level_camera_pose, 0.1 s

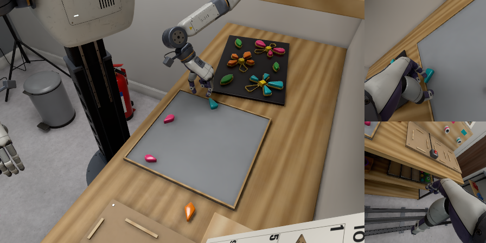R -509 639 476, 0 100 0, 60 0 -80, 96, tips 15 -12 123, 21 106 124, 4 106 125, -13 107 122, -28 104 102. L 59 658 771, 0 100 0, -93 0 37, 22, tips 15 -22 124, 15 -73 126, 6 -44 74, -10 -40 66, -22 -39 60. Base. Camera 724, -1 73 69, 100 2 0
R373660369500600500560500420096t500500500i500500500m500500500r500500500l500500500 L515665443500600500407500537022t500500500i500500500m500500500r500500500l500500500 B500500500

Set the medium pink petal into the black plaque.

L504665434500600500414500551021t500501500
